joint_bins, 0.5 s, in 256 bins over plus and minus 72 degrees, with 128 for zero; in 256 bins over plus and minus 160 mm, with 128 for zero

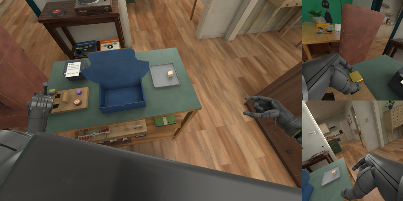R joints -45 52 35 129 98 -33 31, 389 -291 231, 23 85 -47, 97 -26 0, 35, tips 12 6 104, 12 72 105, 5 36 62, -9 34 56, -18 32 50. L joints -22 30 32 99 -3 -49 109, 375 622 67, 72 13 -68, 18 -98 1, 13, tips 12 -21 104, 13 -57 105, 6 -38 53, -9 -36 47, -18 -35 43. Torso joints 776. Base. Camera 116 14 630, 49 10 -87, 20 -98 0

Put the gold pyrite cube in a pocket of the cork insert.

128 128 128 128 128 128 128 111 128 128 128 128 128 128 128 128 128 128 128 128 128 128 128 129 127 127 126 126 129 129 0 128 128 128 128 128 128 128 128 128 128 128 128 128 128 128 128 128 128 128
